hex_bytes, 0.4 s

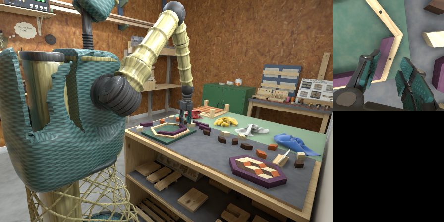R 151 417 1247, 0 100 -1, 94 1 33, 43. Base. Camera 508, 1 27 96, 100 -4 0

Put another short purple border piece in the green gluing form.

7DDCE77CE80D80B4FB9D9800800800
